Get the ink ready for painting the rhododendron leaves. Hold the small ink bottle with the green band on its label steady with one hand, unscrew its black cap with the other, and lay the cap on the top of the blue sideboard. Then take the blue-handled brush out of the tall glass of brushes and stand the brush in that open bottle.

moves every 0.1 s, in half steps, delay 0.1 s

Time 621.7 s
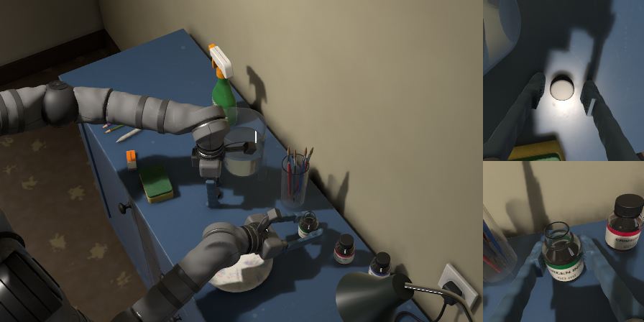C551 R540825470583537542545500411040e422819391 L476833500500600500495500400050e394758508

R549512508
R529516508500502500518
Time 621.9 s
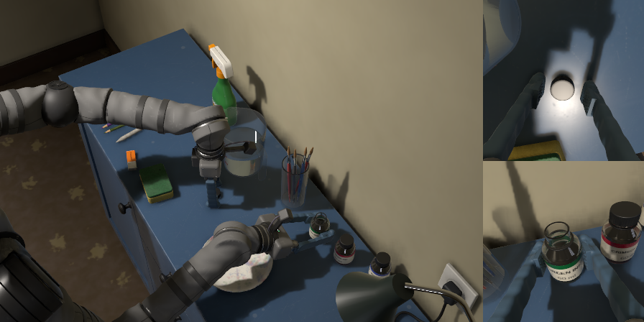C551 R545825470583537541544500410040e426818393 L476833500500600500495500400050e394758508

R513512505
hold
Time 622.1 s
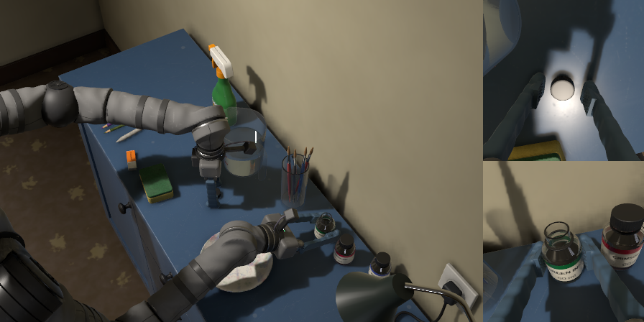C551 R546827471583537541544500410040e427817394 L476833500500600500495500400050e394758508

hold
hold
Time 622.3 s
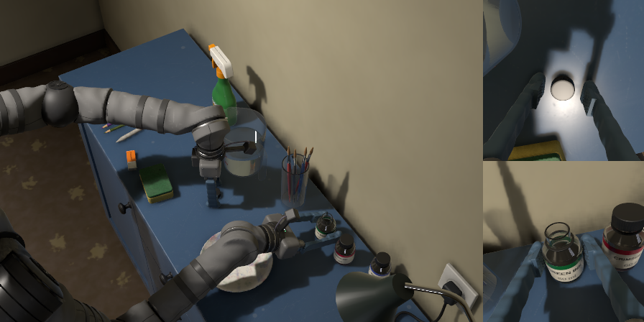C551 R547827471583537541544500410058e427817394 L476833500500600500495500400050e394758508

hold
hold
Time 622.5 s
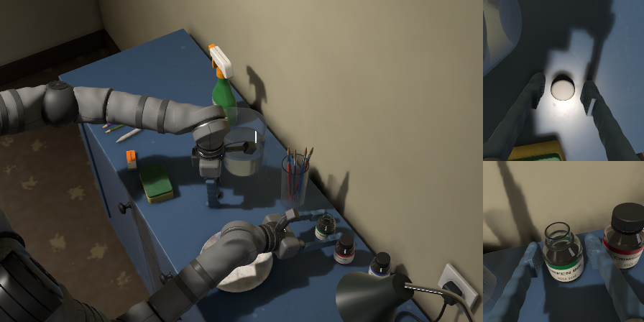C551 R547827471583537541544500410058e427817394 L476833500500600500495500400050e394758508

hold
R491496496e489502500 L500480500
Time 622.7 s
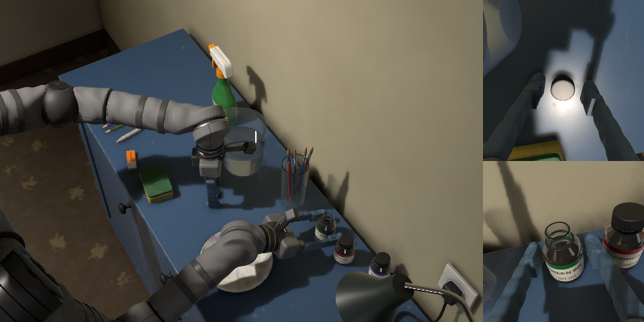C551 R547827471583537541544500410058e427817394 L476833500500600500495500400050e394758508

R479490489e480506496 L500458500501502498500
R462478482 L507430494500512496500
